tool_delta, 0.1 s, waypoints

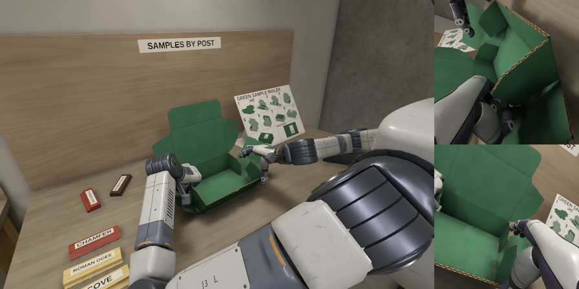R 107 425 674, -36 90 26, -44 -40 80, 96, tips 15 -22 118, 21 114 120, 4 113 121, -13 115 117, -29 112 97. L -130 473 625, -31 87 39, -78 0 -63, 0, tips 17 -36 105, 20 -50 107, 6 -46 60, -10 -42 56, -22 -42 51. Base. Camera 508, -2 43 90, 100 5 0

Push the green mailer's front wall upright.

R500507505500500500500t500512504i500495501m500497501r500500500l500500500 L508500514500501500501t503485492i503513491m500501502r500500500l501501501 B500500500
